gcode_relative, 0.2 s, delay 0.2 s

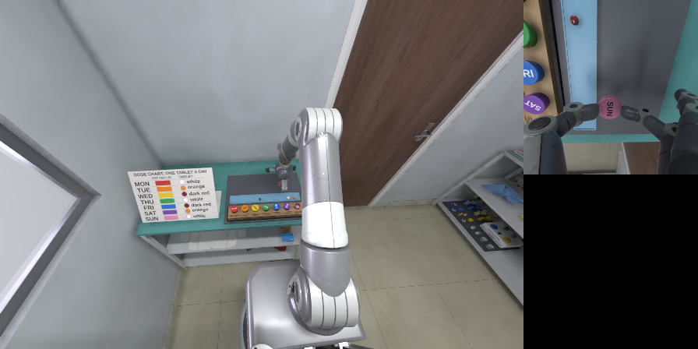R 658 -37 81, 6 -1 -100, 100 -3 6, 32, tips 0 -30 158, 30 110 168, 0 25 160, -30 117 164. Base. Camera 17 149 920, 65 -6 -76, -10 -100 0

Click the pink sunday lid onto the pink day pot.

G91 G1 X-37.1 Y-19.5 Z0.0 A0.0 B0.0 C0.0 S17.2
M100 (thumb) 0.0 1.0 0.0
M100 (index) 0.0 -0.9 0.8
M100 (middle) 0.0 -1.0 -0.5
M100 (ring) 0.0 -1.2 0.9
